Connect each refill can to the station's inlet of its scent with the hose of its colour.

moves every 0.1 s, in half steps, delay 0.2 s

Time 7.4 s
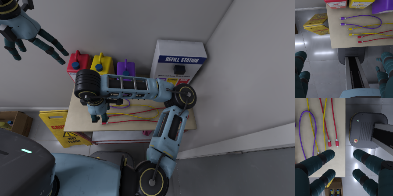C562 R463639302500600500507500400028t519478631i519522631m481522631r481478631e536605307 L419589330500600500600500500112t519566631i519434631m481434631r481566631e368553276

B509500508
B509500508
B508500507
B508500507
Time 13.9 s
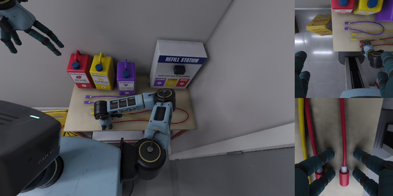C562 R458708309500600500514500401028t519478631i519522631m481522631r481478631e531633316 L413589337500600500600500505112t519566631i519434631m481434631r481566631e365554281

Rt500505500i500495500m500495500r500505500
Rt500505500i500495500m500495500r500505500
hold
Rt500505500i500495500m500495500r500505500
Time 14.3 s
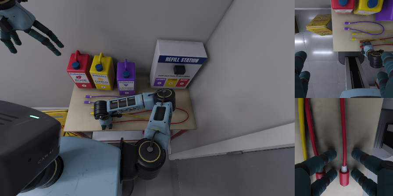C562 R457708309500600500514500401020t519483631i519519631m481519631r481482631e531633316 L413589337500600500600500505112t519566631i519434631m481434631r481566631e365554281

Rt500505500r500505500
Ri500496500m500495500
Rt500503500i500496500m500500501r500499500
R502510498i500496500m500501500
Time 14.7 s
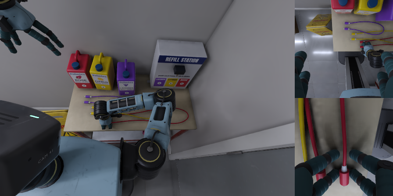C562 R457708309500600500514500401011t519488631i519515631m481516631r481485631e531633316 L413589337500600500600500505112t519566631i519434631m481434631r481566631e365554281

R502498498t500506497i500490496m500489496r500511496
R502482498t500518490i500473484m500470484r500530484
R502460498t500525484i500464474m500460473r500540473
R500442498
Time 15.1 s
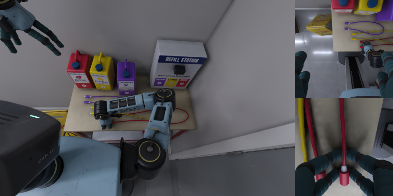C562 R457708309500600500514500401004t519491630i519510630m481515631r481486631e531633316 L413590337500600500600500505112t519566631i519434631m481434631r481566631e365554281

R500440498
R500446498
R500464498
hold
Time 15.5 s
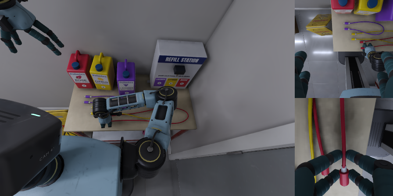C562 R458698309500600500514500401003t519491630i519510630m481513630r481487630e533629317 L413589337500600500600500505112t519566631i519434631m481434631r481566631e365554280

Rm500463474
hold
hold
hold
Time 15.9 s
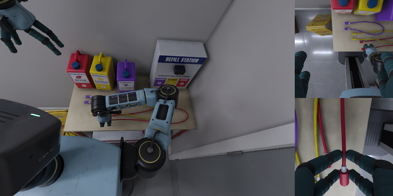C562 R458695309500600500514500401003t519491630i519510630m481513630r481487630e533628317 L413589337500600500600500505112t519566631i519434631m481434631r481566631e365554280

hold
R500502498
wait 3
R514476504500508500500
R533456511500518500500
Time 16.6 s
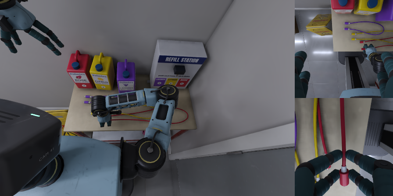C562 R458696309500600500514500401003t519491630i519510630m481513630r481487630e533628317 L413589337500600500600500505112t519566631i519434631m481434631r481566631e365554280

R565446526500530500500
R591452539502540500500
R612464546500544500500e611464441
R620476549500546502500e607464428
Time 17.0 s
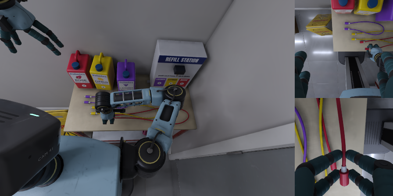C562 R467688313499600500499500400003t519491630i519510630m481513630r481487630e543623314 L413589337500600500600500505112t519566631i519434631m481434631r481566631e365554280

R621484552500546500500
R619490551500548500500
R619492551502548500500
R619496551502548500500
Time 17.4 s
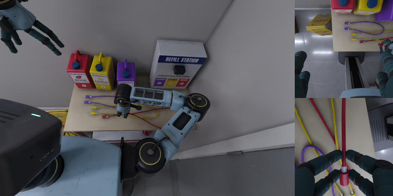C562 R488684323498600500470500405003t519491630i519510630m481513630r481487630e561618300 L414589337500600500600500505112t519566631i519434631m481434631r481566631e365553280

R619498551502546500500
R619500551500546498500
R619498551500546498500
R619498551500546498500
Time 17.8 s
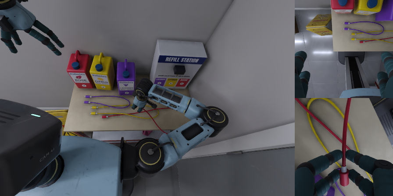C562 R510684332497600501444499417003t519491630i519510630m481513630r481487630e571615285 L414589337500600500600500505112t519566631i519434631m481434631r481566631e365553280

R619498551502546500500
R619500551502548500500
R619500553502548498500
R619500553502546498500
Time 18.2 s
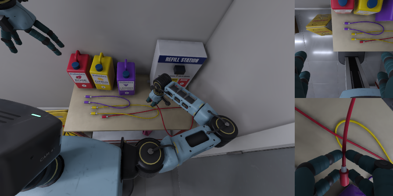C562 R531684341497600502423499436003t519491630i519510630m481513630r481487630e574613278 L414589337500600500600500505112t519566631i519434631m481434631r481566631e365553280

R619500553502546498500
R617502553502546498500
R617506551502548498500
R615510551502546498500e489502531
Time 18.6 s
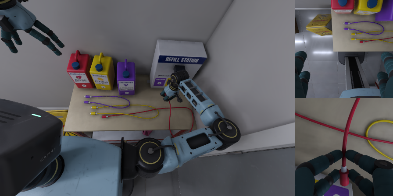C562 R553684351498600503408499461003t519491630i519510630m481513630r481487630e575613277 L414589337500600500600500505112t519566631i519434631m481434631r481566631e365553280

R609518552502544498500e483504542
R599524552502540498500
R572530546503530496500
R545532537503518496500
